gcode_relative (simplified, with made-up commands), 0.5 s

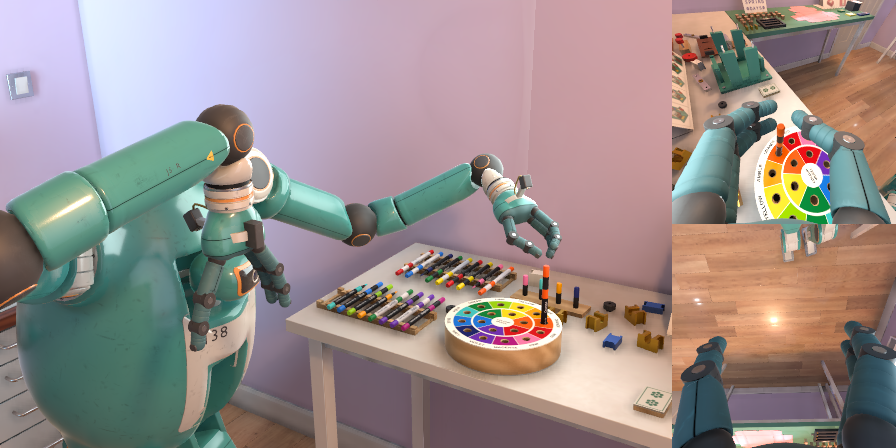R 303 -189 334, 0 0 -100, 18 98 -1, 126, tips 0 -75 146, 12 74 147, -12 74 147. L 544 480 210, 66 -60 -45, -67 -74 1, 15, tips 0 17 146, 12 -15 146, -12 -15 146. Base. Camera 829 -924 764, -44 84 -33, 89 45 -5

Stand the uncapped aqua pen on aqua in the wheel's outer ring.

T2 G91 G1 X-94.9 Y11.1 Z-13.7 A-7.9 B20.2 C11.8 S16.6
T2 M100 (middle) 0.0 -1.0 -0.3
